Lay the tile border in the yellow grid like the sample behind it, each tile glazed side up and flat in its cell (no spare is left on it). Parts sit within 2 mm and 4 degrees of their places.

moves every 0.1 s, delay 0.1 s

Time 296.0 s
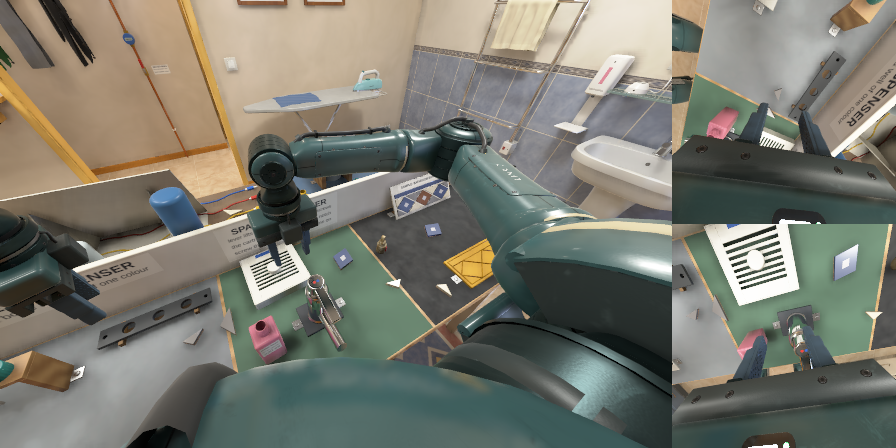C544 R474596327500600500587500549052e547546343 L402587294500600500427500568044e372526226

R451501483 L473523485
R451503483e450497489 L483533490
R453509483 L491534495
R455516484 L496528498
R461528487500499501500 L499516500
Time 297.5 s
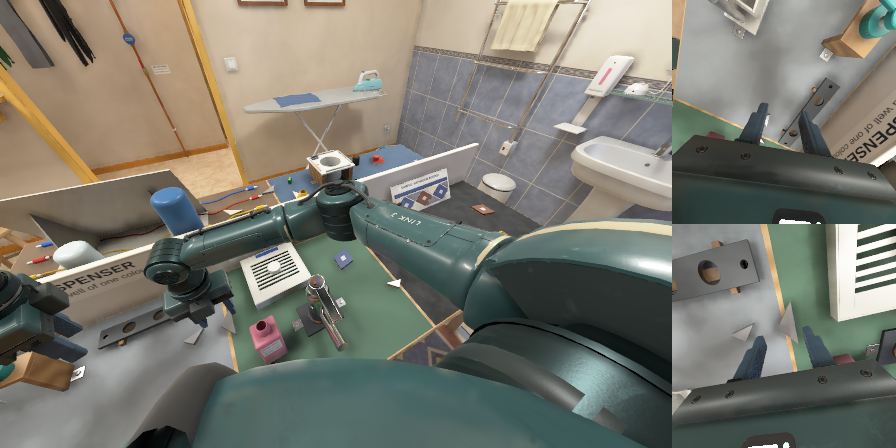C544 R431632311500600501587500550052e503564326 L389604287500600500427500569044e370534217

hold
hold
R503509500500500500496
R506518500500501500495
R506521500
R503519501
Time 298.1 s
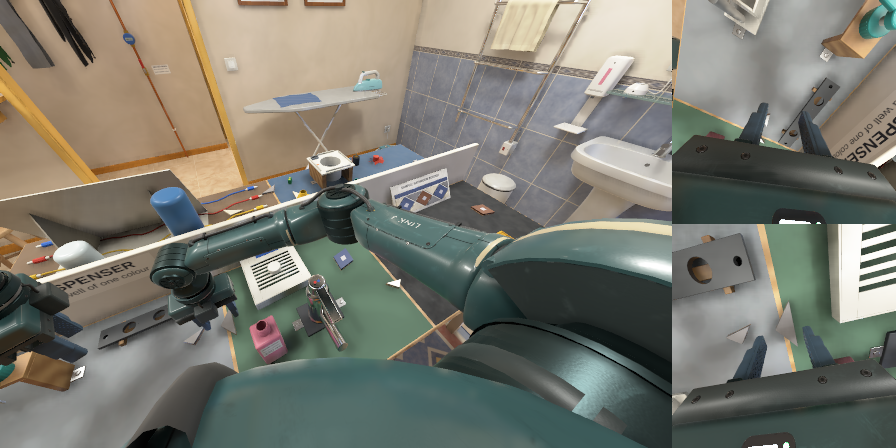C544 R432636311500600500587500549052e504566326 L389604287500600500427500569044e370535217

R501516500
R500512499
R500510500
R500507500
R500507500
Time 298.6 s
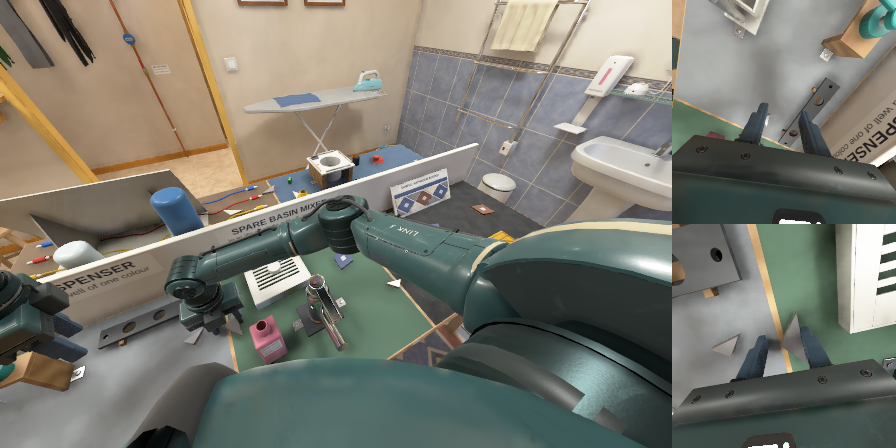C544 R432644311500600500587500549046e504570324 L389604287500600500427500569044e369534217

hold
hold
R500496500
R500485500500500500504e501489506
R501476500500499500500
R505475500501498500505
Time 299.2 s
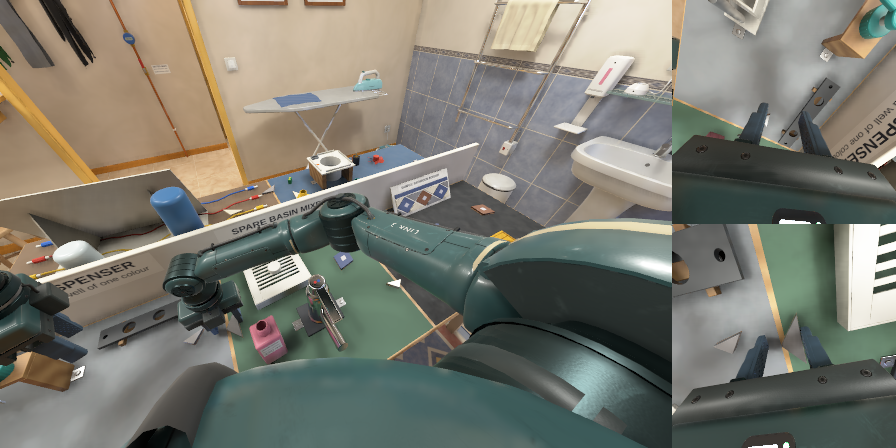C544 R433641311500600500587500549047e504568325 L389604287500600499427500569044e370534216

R508483499
R509492498500499500500
R506497498
R502499499
hold
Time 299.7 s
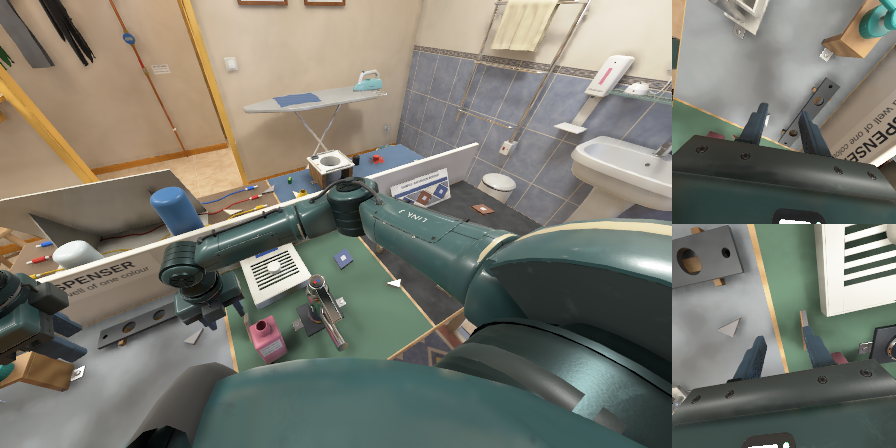C544 R436633310500600501586500551052e507564329 L389604287500600500427500569044e370534216

hold
hold
R509501496500502500500
R516503493500503500500
R515507493500502500500
R510511495500502500500
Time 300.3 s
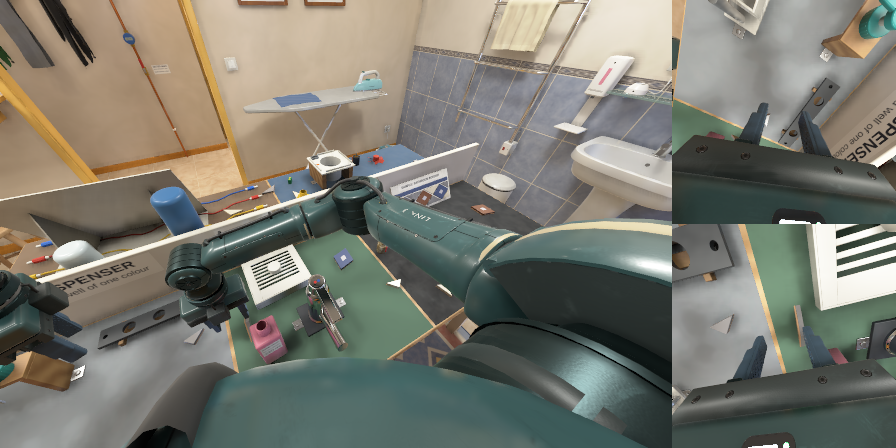C544 R440634309500600501587500549052e510565330 L389604287500600500427500569044e370534217

R504512498
R501511499
R498506498
R496502497
R494500497
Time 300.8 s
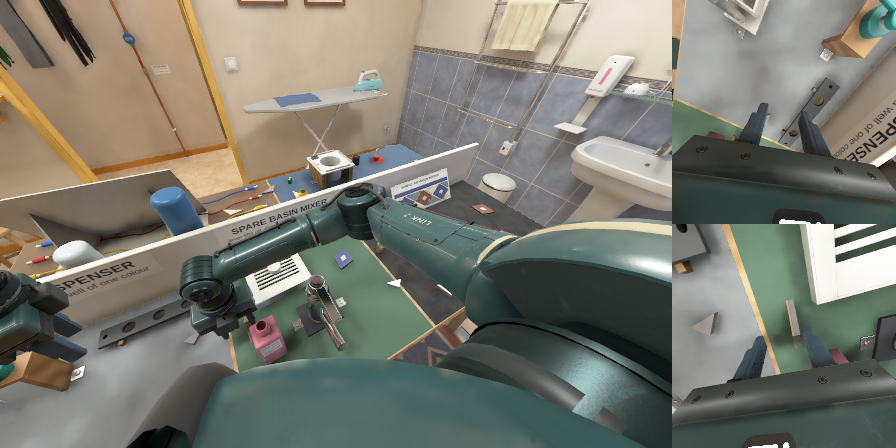C544 R442639307500600501588500547052e511568330 L389604287500600500427500569044e370534216

R494500497
R494500497
R495499498
R498495499
R502491501
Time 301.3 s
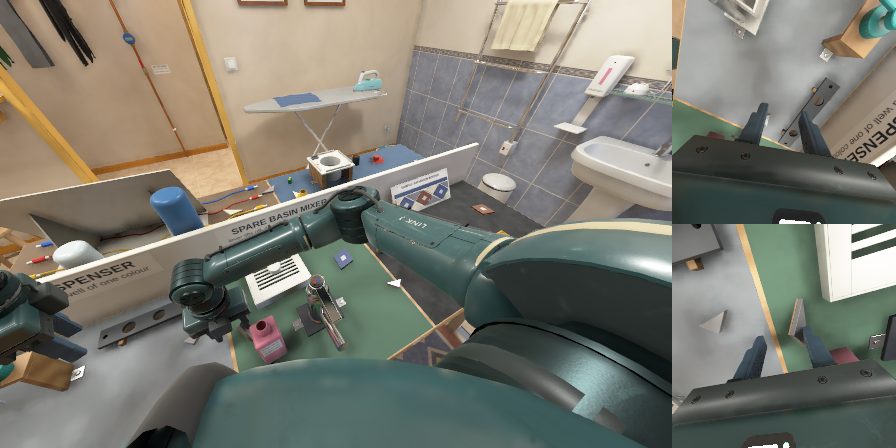C544 R439639306500600501588500547052e509568328 L389604287500600500427500569044e370534217

R505490503
R506491504e505492506
R506492503
R506494503
R504497502
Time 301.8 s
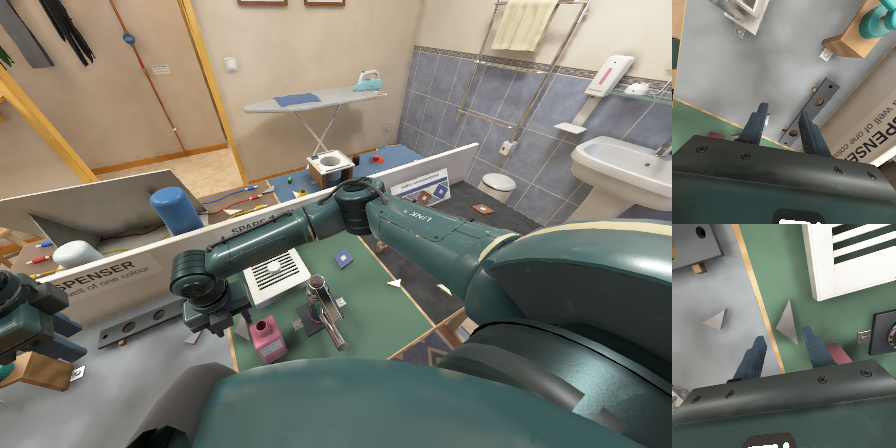C544 R441634307500600501588500547052e511565331 L389604287500600500427500569044e370534216

hold
hold
hold
R500508501500501500496
R501515502500501500495
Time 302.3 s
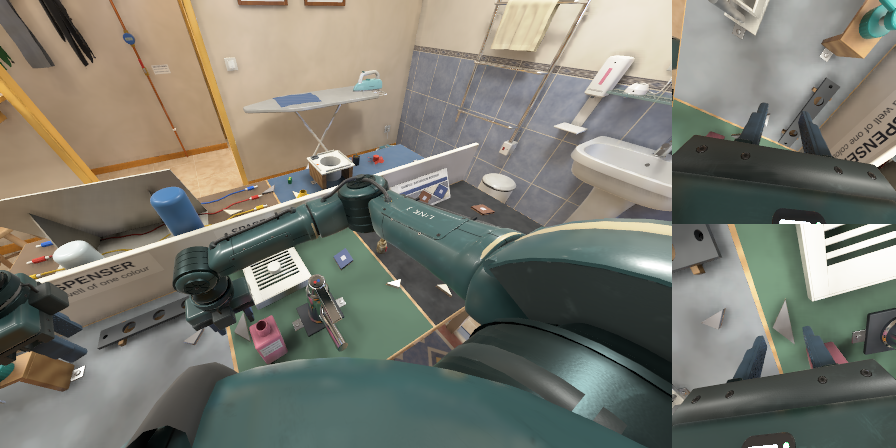C544 R442634308500600501588500547051e512564331 L389604287500600500427500569044e370534217

R501517502
R500515501
R500511500
R500508500500501500500
hold
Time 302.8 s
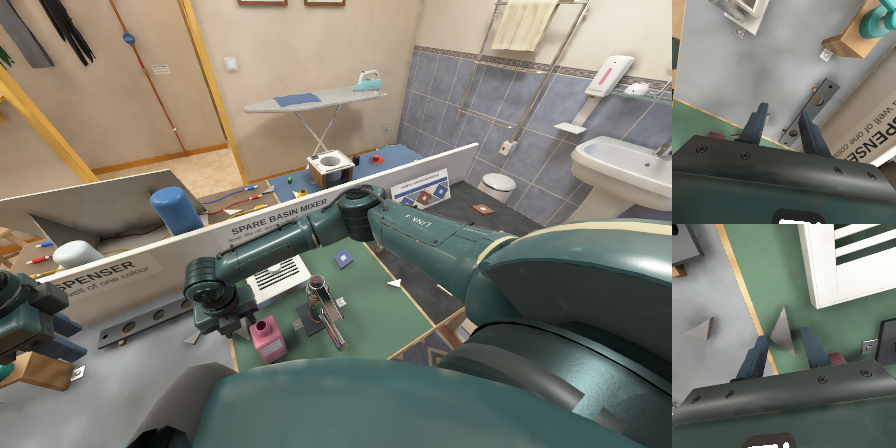C544 R443641308500600501589500546047e512569330 L389604287500600500427500569044e370534217

R500501500
hold
hold
R500500500500500500493
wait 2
R500500500500500500493
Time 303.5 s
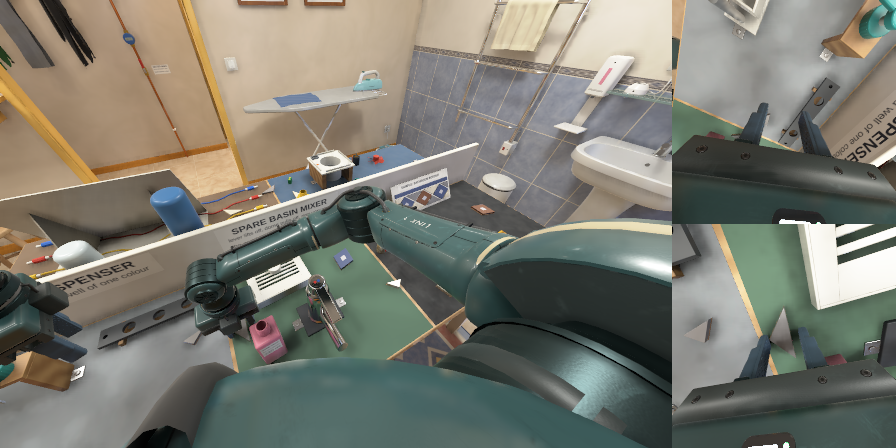C544 R442642308500600501589500546040e512569330 L389604287500600500427500569044e370534217

hold
R500500500500500500493
hold
R500500500500500500493
hold
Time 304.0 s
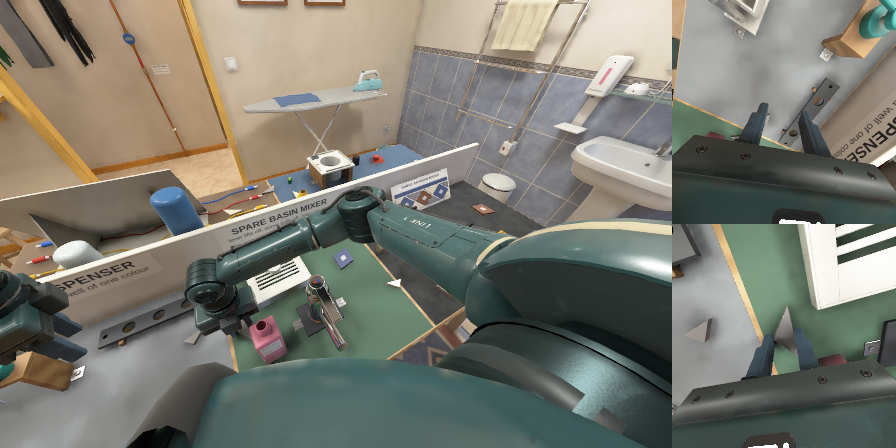C544 R442642308500600501589500546029e512569330 L389604287500600500427500569044e370534217

R500500500500500500493
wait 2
R500487500500495500500
R500473500500487500500 L502500501e501495503
R500466501500474499500 L512500506
R501463500500463499500e498474507 L523500512500501500500
R501461501500458499500e502472508 L534501517500502500500
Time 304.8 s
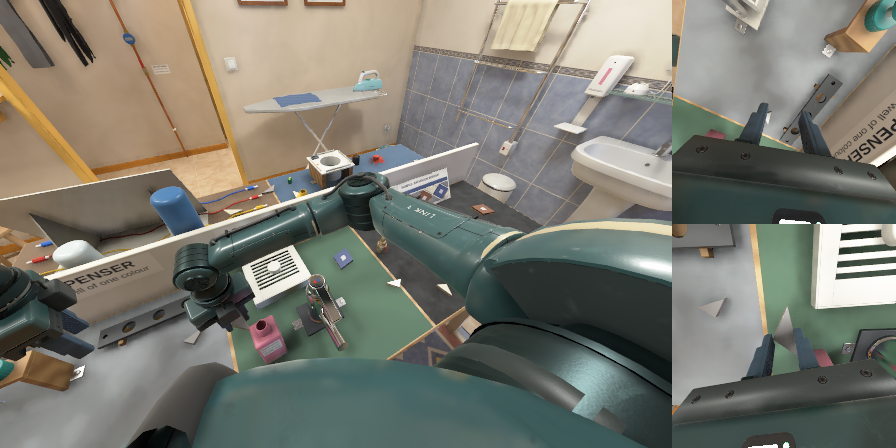C544 R443630308500600501572500570029e512564332 L393604289500600500427500569044e370533219

R504463503500457499500e505474508 L540503521500502500500
R511468507499457499500 L539512521500502500500
R519474511500457499500 L534524518500502500500
R525485515500458500500 L525534513500502499500
R528496517500461499500 L516539508500502499500
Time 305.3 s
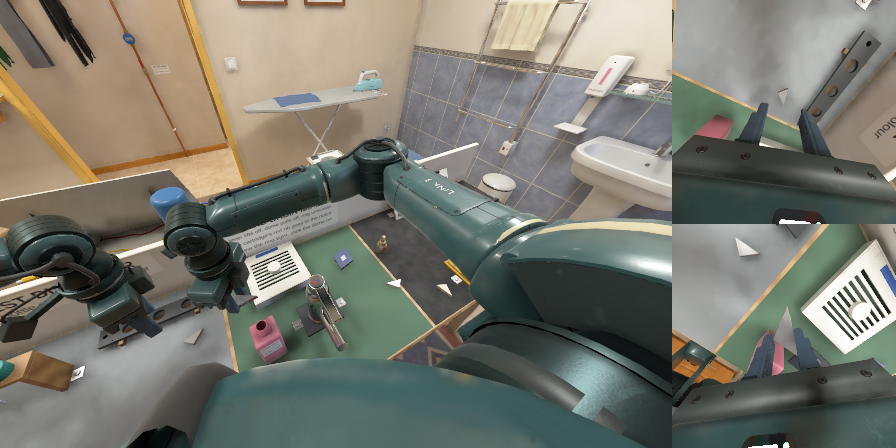C544 R449613312500600501497499600029e517551337 L412612299499600499430500572044e374534237

R526500516500466499500 L509538505501502500500
R521500512500473499500 L504533503501502500500
R512500507500484499500 L501525500
L500517500
L500509500
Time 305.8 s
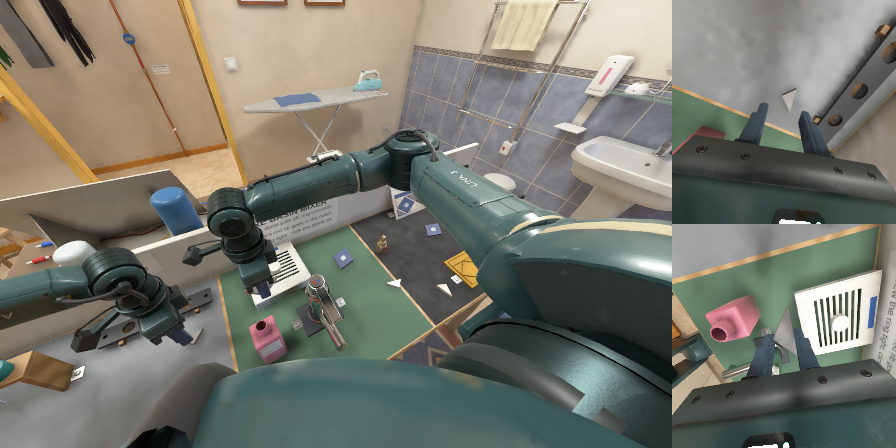C544 R459612318500600500451500587029e530549341 L416630301500600499432500574044e377544245

hold
hold
hold
hold
L498509499500500500497
L496517498500499500496
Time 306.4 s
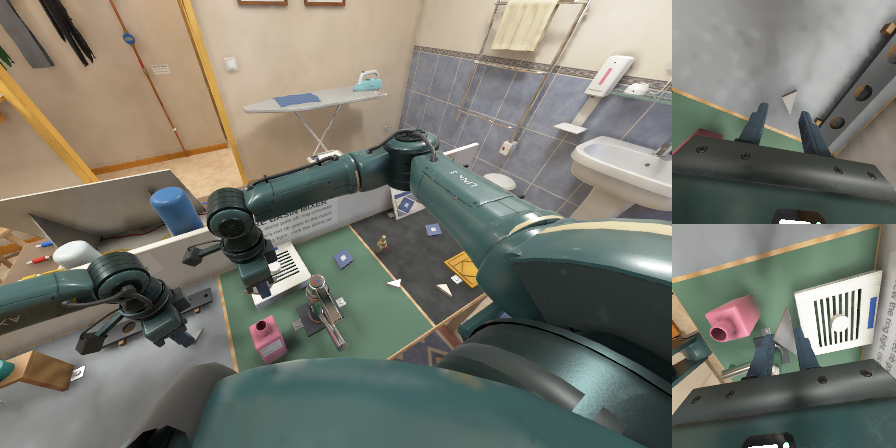C544 R459612318500600500451500587029e530549341 L416631301500600500432500574044e378545245

L495520498
L496519499500499500500
L498517499
L499514499e502504503
L500512500
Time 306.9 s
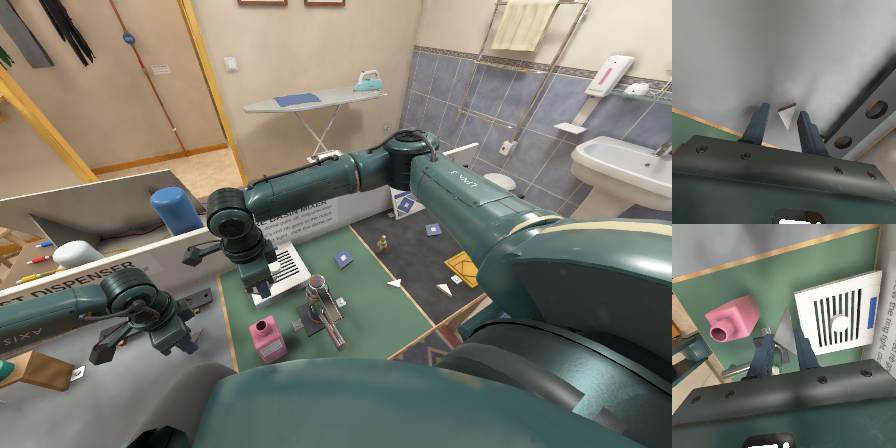C544 R459612318500600500451500587029e530549341 L414642300500600499431500573040e378550246

L500510500
L500508500
L500507500
hold
hold
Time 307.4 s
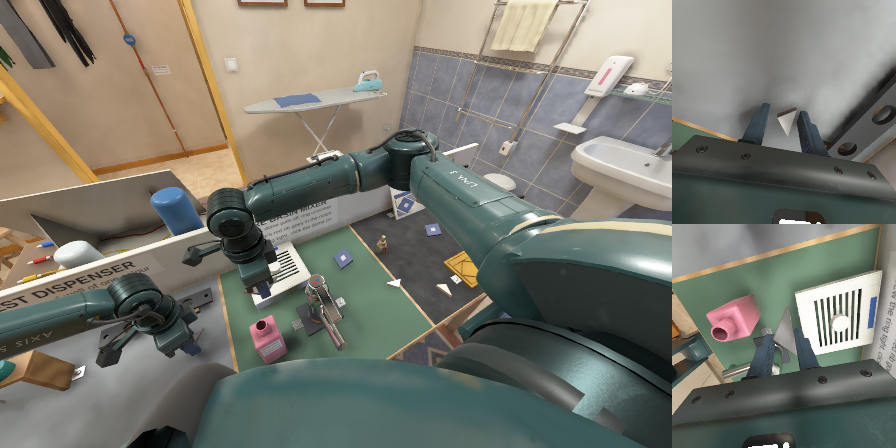C544 R459612318500600501451500587029e530549342 L413644301499600500431499573039e379551247

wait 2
L500501500
L501495500500500500493
L501494500
L500496500500500500493
L500499499499500499493
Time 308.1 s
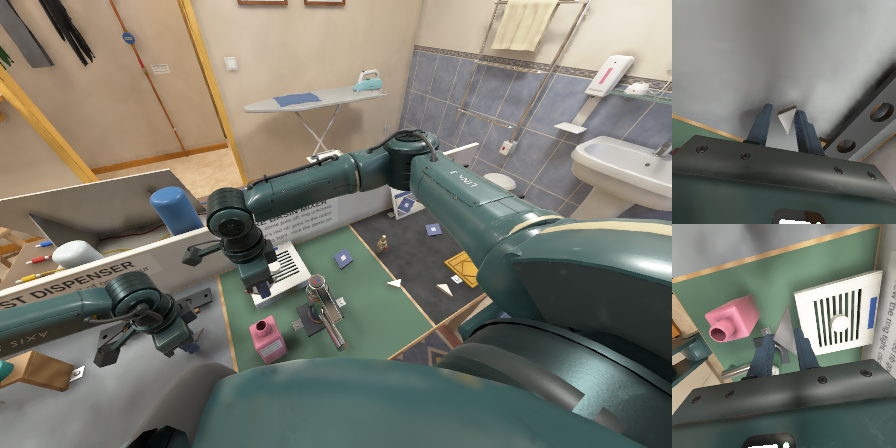C544 R459612318501600500451500587029e530549341 L414643300499600500431499573032e379550246

L500499500500500500493
L500500500500500500493
L500500500500500500493
hold
L500500500500500500493
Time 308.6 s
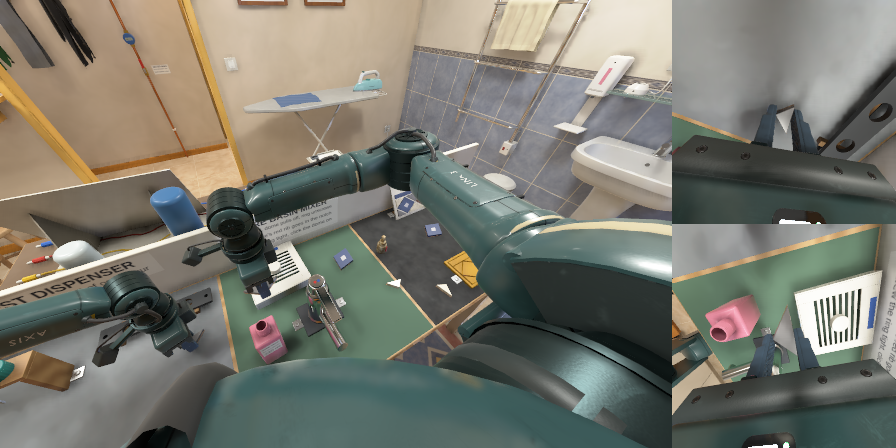C544 R459612318500600500451500587029e530549341 L414643300500600500431500573021e378550246

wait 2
R500500506 L500488500500502500500
R499500512e503496501 L500474500500505500500
R498500517 L500463501500513500500
R497500520 L500457502500521500500
R497500523 L500454504500525500500
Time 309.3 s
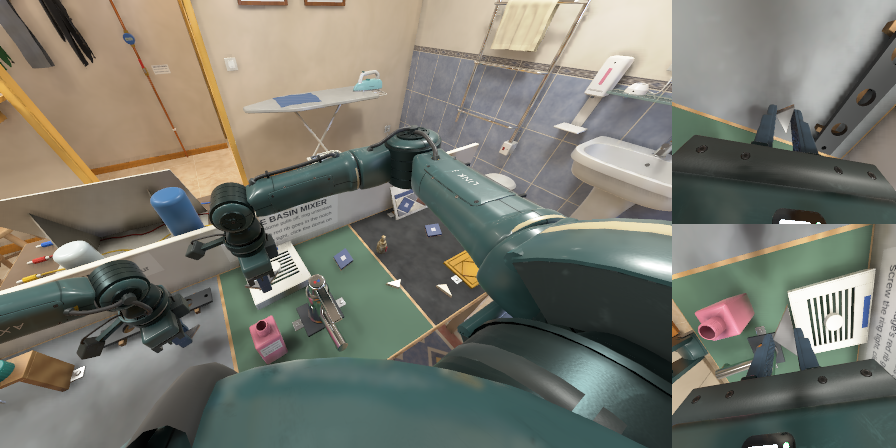C544 R459612323501600500451500587029e530548341 L414633301500600500439500579021e377545244

R498500525 L501454506499525500500
R498500525 L501455512499525500500
R497500524 L502460519500525500500e507480510
R497500521 L503473528500524500500
R498500519 L504486535500522500500
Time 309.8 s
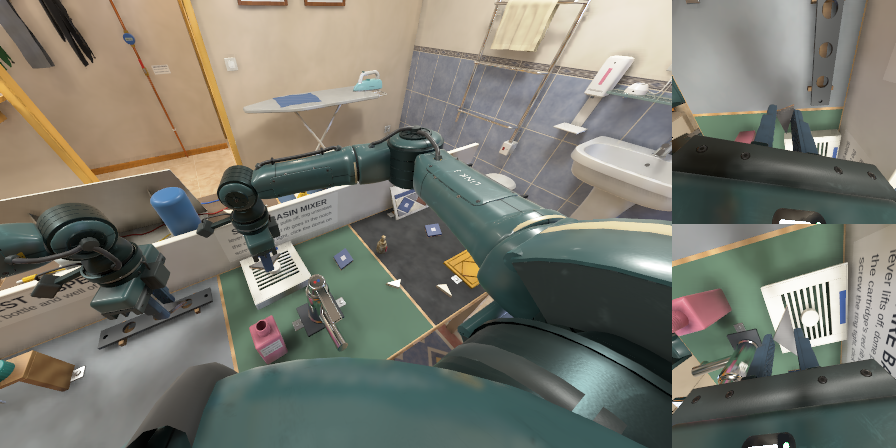C544 R457612336500600500451500587029e531548342 L414608306500600500482500598021e378533244

R498500517 L504495534500519500500
R498500514 L503499529500516500500
R499500508 L502501516500509500500
hold
L499500500
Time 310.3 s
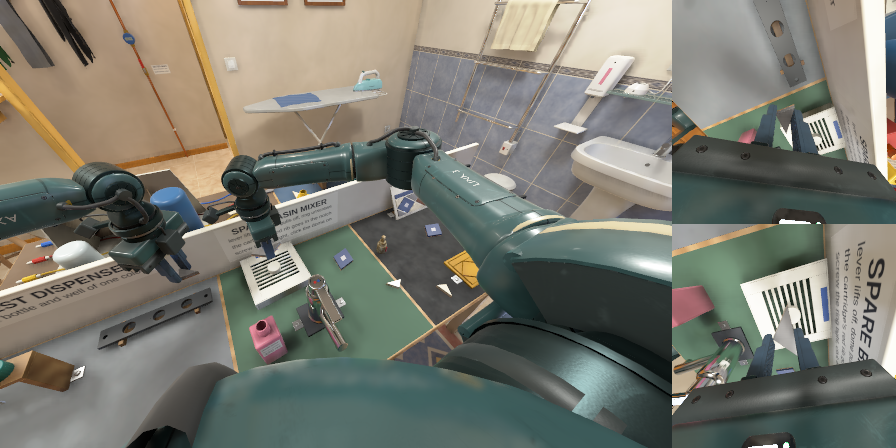C544 R456612344500600500451500587029e531549341 L416604321500600499514501599021e385533256

hold
hold
B499498500
B499496500
B498494500
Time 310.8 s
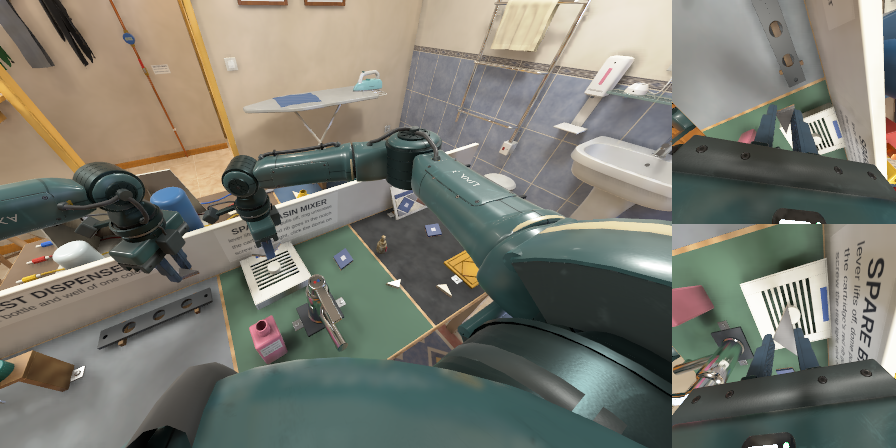C544 R456612344500600500451500587029e531549341 L416604322500600499514501599021e385533256

B498491500
B497488500
B496486500
B495484501
B495482501
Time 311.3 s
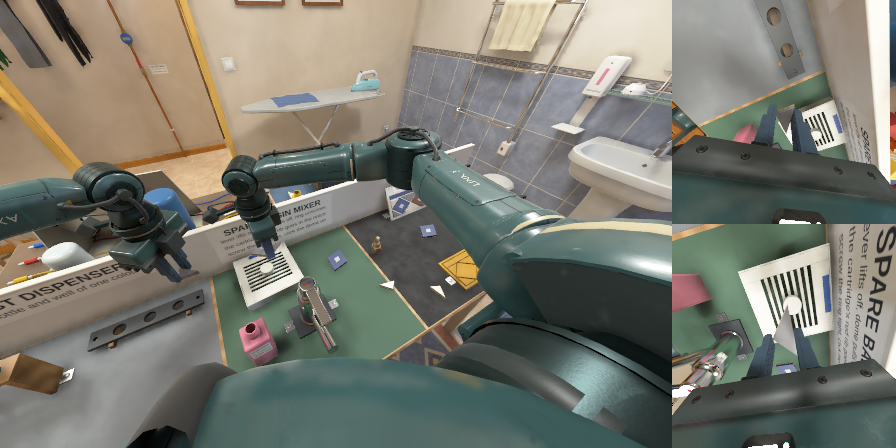C544 R456612344500600500451500587029e531549341 L416604322500600499514501599021e385533256

B495479500
B494477500
B493475500
B493473501
B492471501
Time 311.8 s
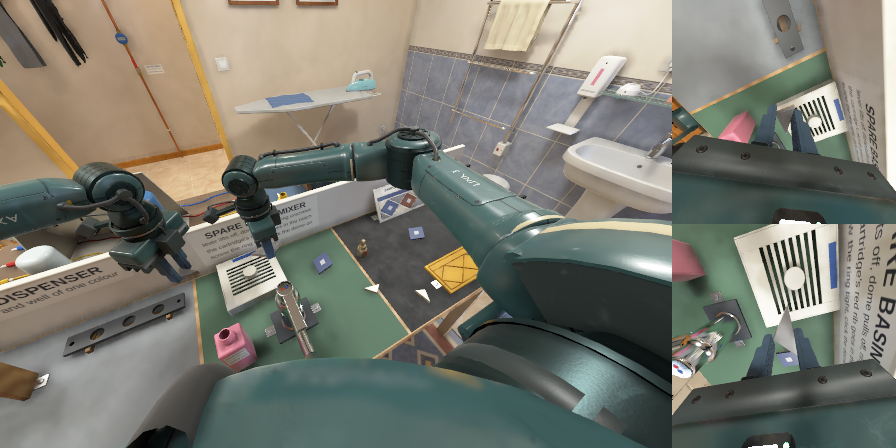C544 R456612344500600500451500587029e531549341 L416604322500600499514501599021e385533256

B492469500
B491468500
B491467501
B491465501
B491464500
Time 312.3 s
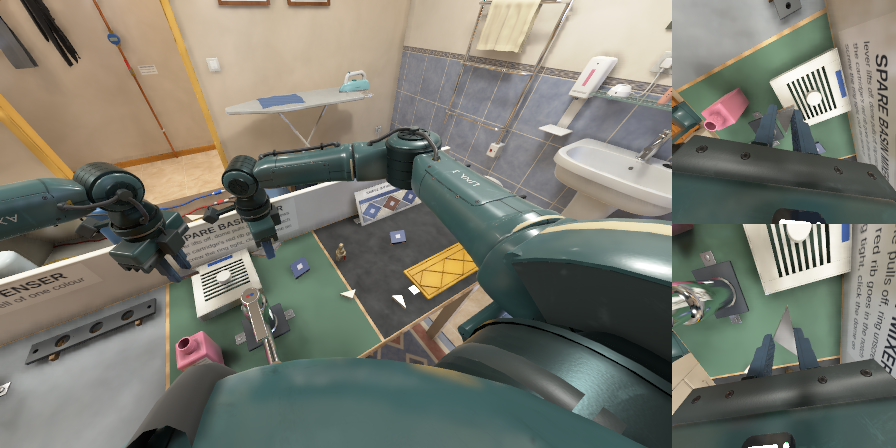C544 R456612344500600500451500587029e531549341 L416604322499600499514501599021e385533256

B490463500
B490462501
B490462501
B489462500
B489461500
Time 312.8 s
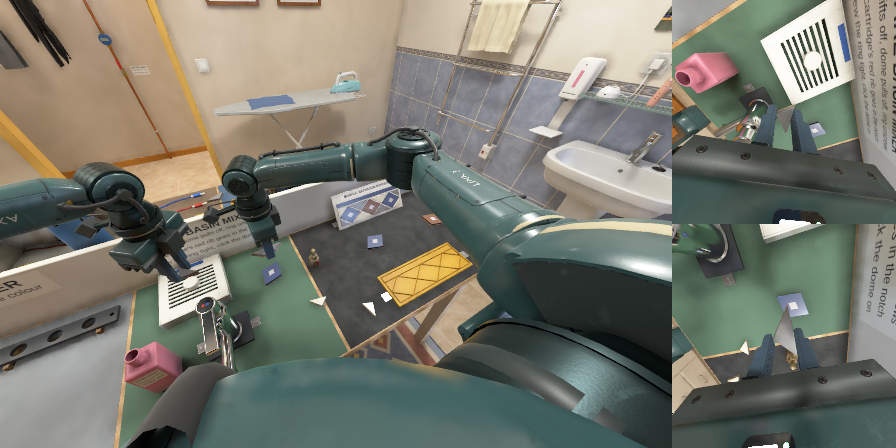C544 R456612344500600500451500587029e531549341 L416604322499600499514501599021e385533256

B490461501
B490461501
B490461501
B490461501
B490462500
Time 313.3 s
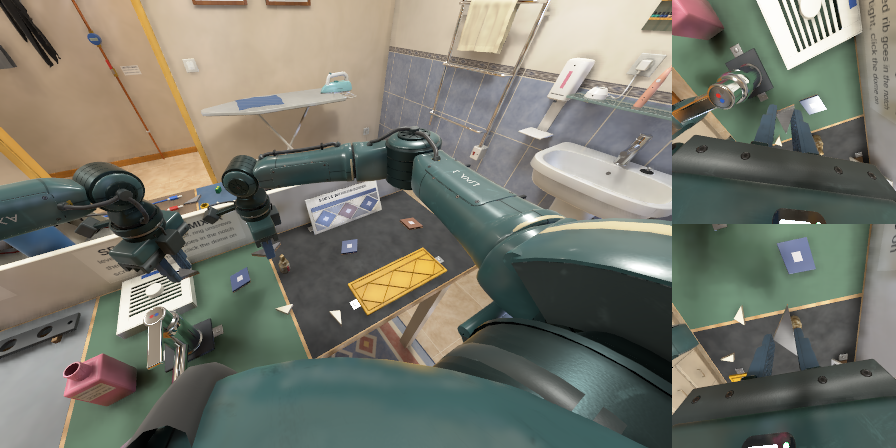C544 R456612344500600500451500587029e533549342 L416604322500600499514501599021e387533256

B490463500
L500500500 B490464501
B490465501
B491466500
B491467500
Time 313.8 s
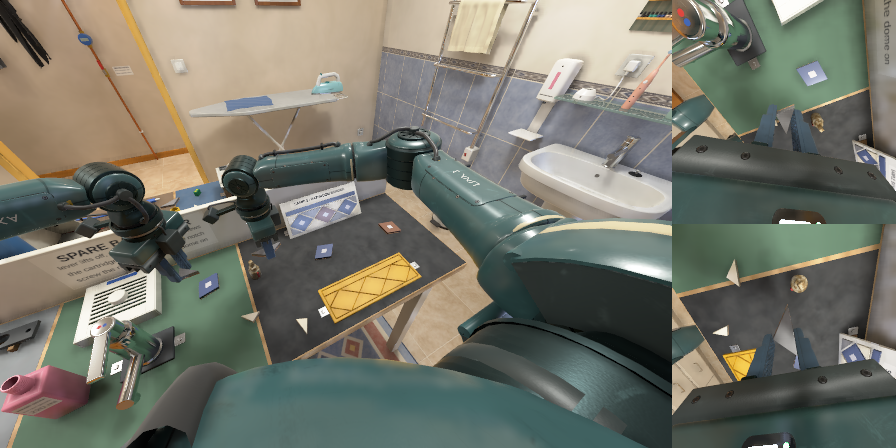C544 R456612344500600500451500587029e531549341 L416604322499600499514501599021e385533256

R500500500 B492469501
B492471501
B493472500
B493474500
B494476500
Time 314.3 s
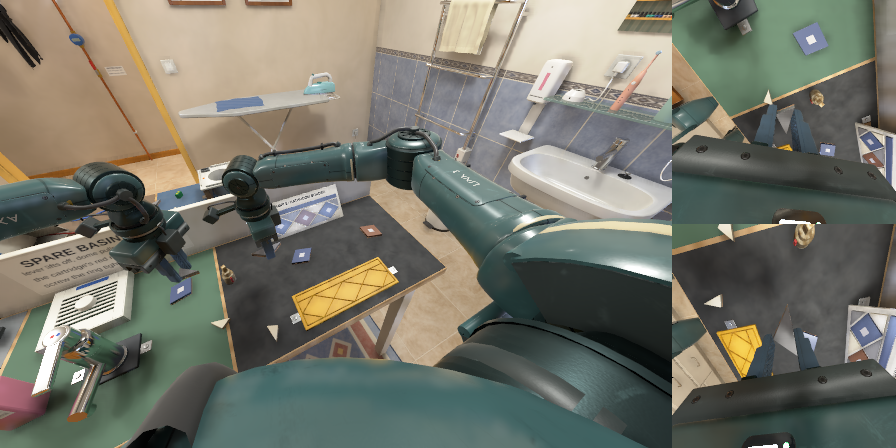C544 R456612344500600500451500587029e531549342 L416604322500600499514501599021e385533256

B494479500
B495481501
B495483501
B496485500
B497488500
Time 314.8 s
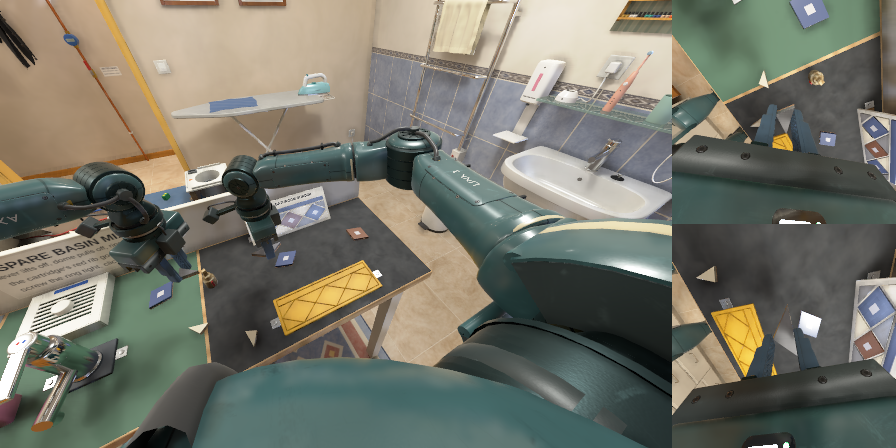C544 R456612344500600500451500587029e531549341 L416604322499600499514501599021e385533256

B498491500
B498493500
B498495500
hold
hold
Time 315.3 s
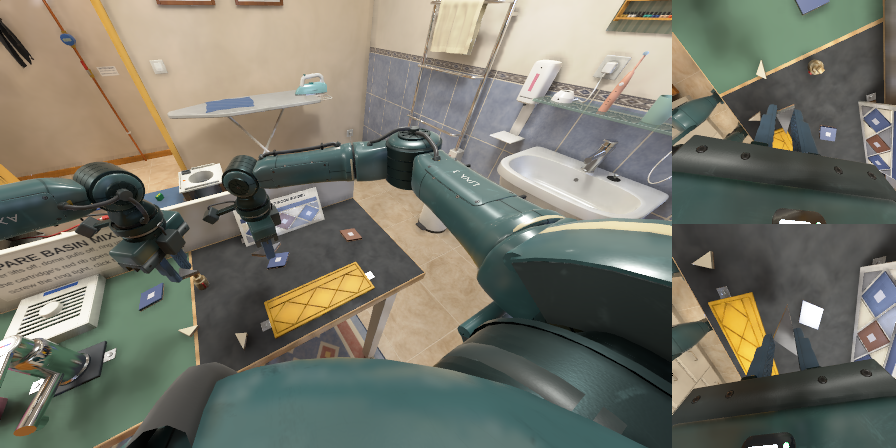C544 R456612344500600500451500587029e531549341 L416604322499600499514501599021e385533256

hold
R512500491
R525500482
R534503475
R538509472
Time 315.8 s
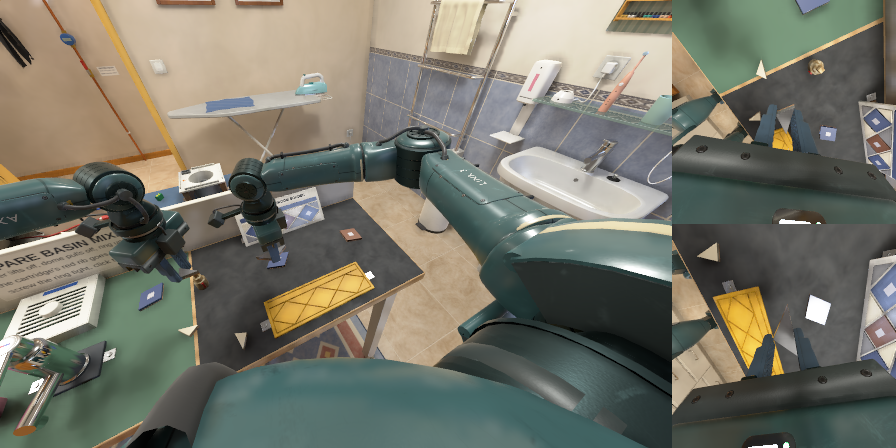C544 R460612341500600501451500587029e536549342 L416604322500600499514501599021e385533256

R533523476
R524536482e516515498
R514539489e508515498
R507535495
R503528498
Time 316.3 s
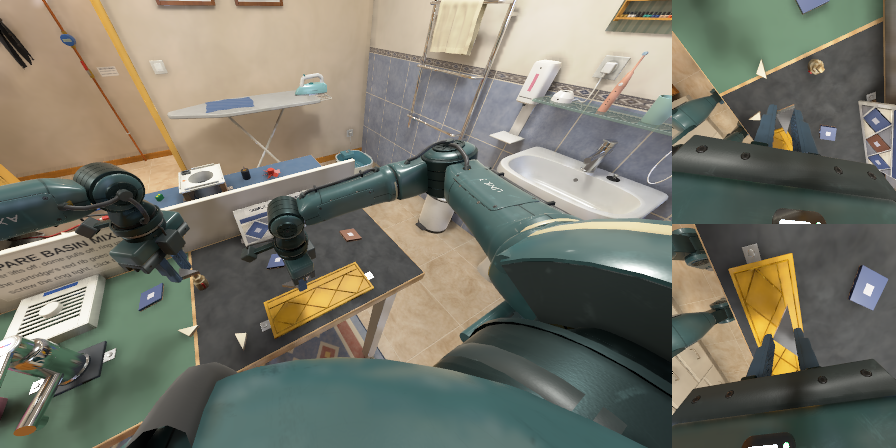C544 R477626329500600501451500587029e548555342 L416604322499600499514501599021e385533256

R501520499
R500511500
hold
hold
hold
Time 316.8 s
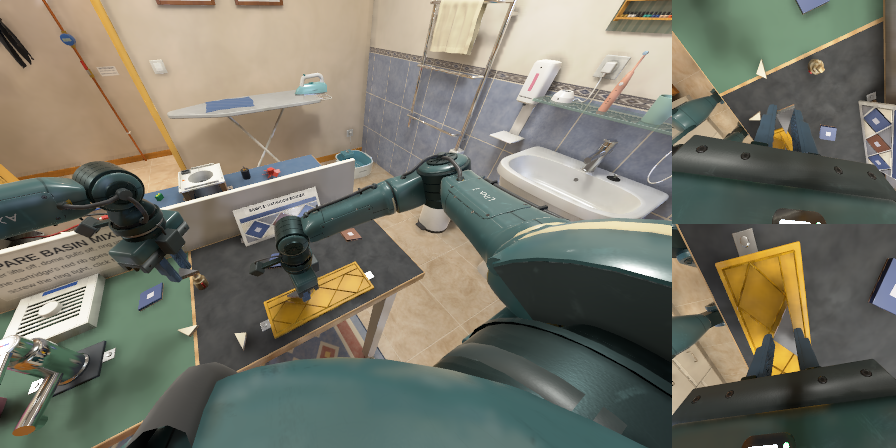C544 R478636329500600501451500587029e548559341 L416604322500600499514501599021e385533256

hold
R500503498500502500500
R500507496500504500500
R500509497
R500508499
R500506500
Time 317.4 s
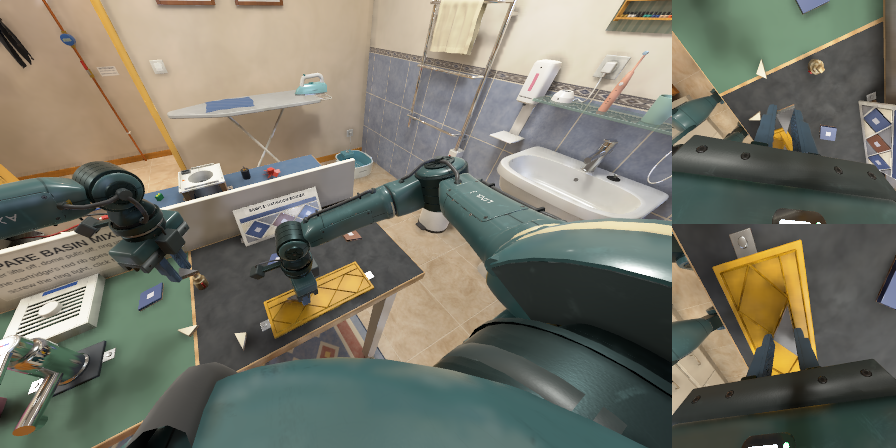C544 R478639328501600500455500589029e548561341 L416604322500600499514501599021e385533256

R500505500
hold
hold
hold
R501501500500500500510
R501501500500500500507
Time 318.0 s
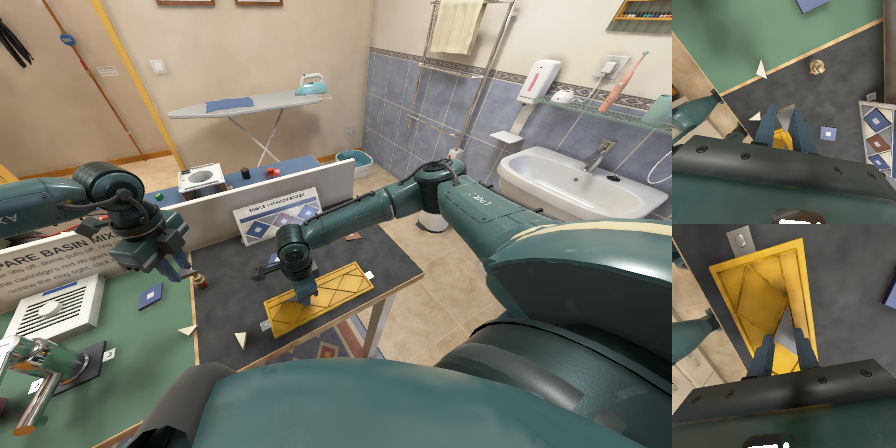C544 R478640328500600501455500589029e547562341 L416604322500600499514501599021e385533256

hold
hold
hold
hold
R499488500500505500500 L513500497
R500476501500512500510 L527500493
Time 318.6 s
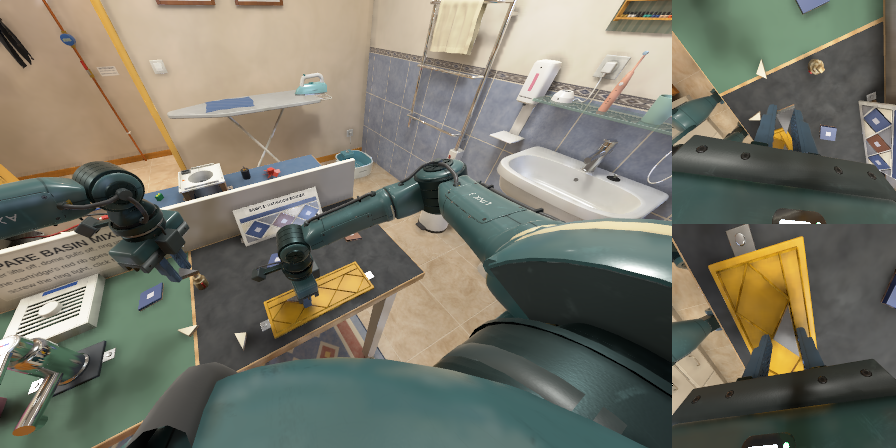C544 R478640328500600501455500589036e548562341 L416604322500600499514501599021e385533256

R503474508500524500500e508486503 L538499490
R506478516500536500511 L544500488
R509487524500541500500 L547501488
R511495529500542500508 L547502488
R512499530500542501500 L546507488500501500500
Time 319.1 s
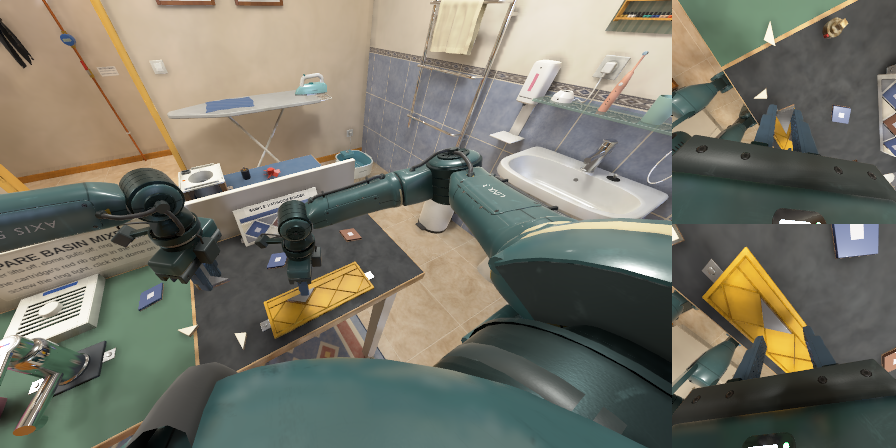C544 R480629334501600500505500600053e552557342 L437604316499600500514500599021e390532262

R512500530500542500507 L545514488
R511500529500541500500e509498499 L539524489
R510500528501538500505 L532533491
R509500524501532500500 L524539493500500499500
R508501518500526500500 L516541495
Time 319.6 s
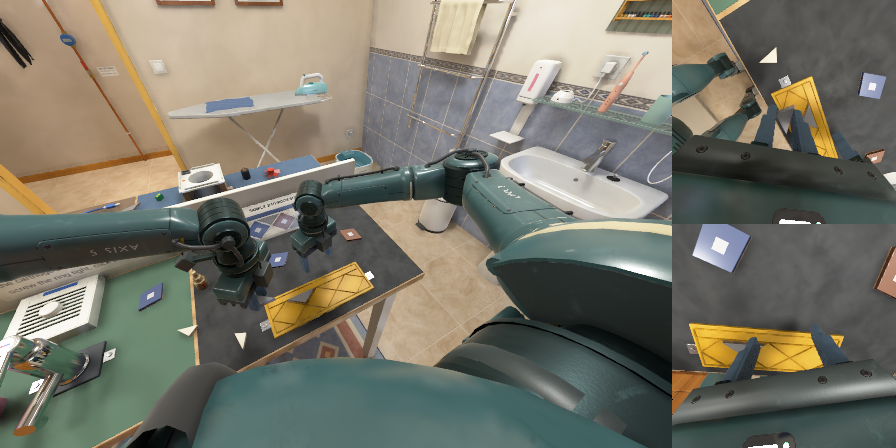C544 R486629349500600500569500572072e559558341 L458613311499600500515501599021e400537272

R504500510500515500500 L509538497e509520506
L504532499500501500500e509517505
L502525500e506512503
R500500500 L501518499e503510501
L500509500
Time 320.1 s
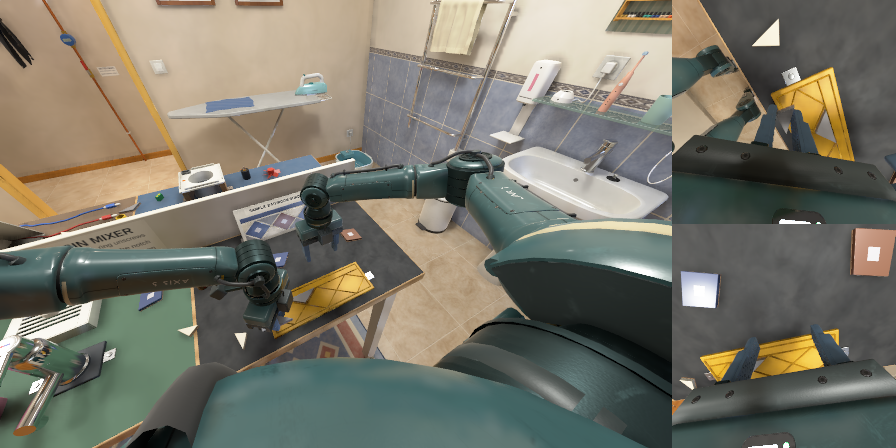C544 R488629356500600500588500547073e560558341 L464634309499600499516501599021e406548276

hold
L500500500
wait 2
L496503500
L492506501
L494508501
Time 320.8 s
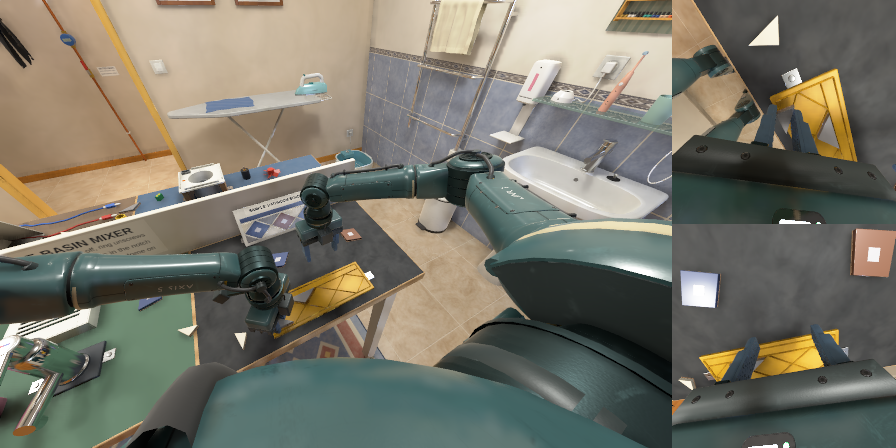C544 R488629356500600500588500547073e560558341 L464637309499600499516501599021e406550276

L497508500
L500507500
L500505500
hold
hold
